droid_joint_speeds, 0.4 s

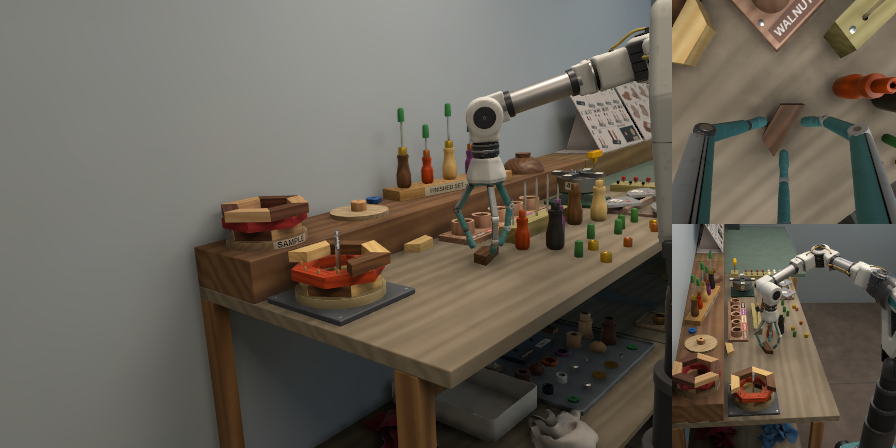R joints 99 70 -113 97 -92 75 18, 481 -396 36, 1 -5 -100, -99 -15 0, 59, tips 0 -36 200, 31 18 199, -31 18 199. Torso joints 380. Base. Camera -88 832 403, 62 -75 -22, -78 -62 -7

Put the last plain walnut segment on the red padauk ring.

[-0.05, -0.02, -0.01, 0.00, -0.04, -0.05, 0.03, 0.66, 0.000, 0.000, 0.000, 0.000, 0.000, 0.000, 0.000, 0.000, 0.000, 0.000, 0.000, 0.000, 0.000]
